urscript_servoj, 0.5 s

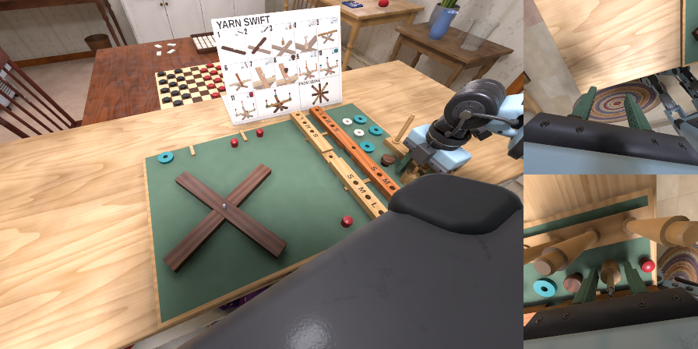R joints 119 109 -100 122 -96 81 -69, 294 -537 836, 1 0 -100, -99 14 -1, 45. L joints 137 71 -86 118 105 -105 10, 416 354 1025, 0 0 -100, -63 -77 0, 50. Torso joints 370. Base. Head -30 51. Camera 193 -38 1265, 54 -32 -78, -51 -86 0
servoj([2.0818, 1.8997, -1.7522, 2.1244, -1.6741, 1.4056, -1.1983]) # right
rq_move(150) # right
servoj([2.3982, 1.2386, -1.5032, 2.0536, 1.8337, -1.8393, 0.1687]) # left
rq_move(138) # left
set_torso([0.370])
set_base([0.000, 0.000, 0.0000])
set_head([-0.5296, 0.8960])

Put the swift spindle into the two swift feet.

rq_move(255) # right
set_base([0.000, 0.000, -0.0001])
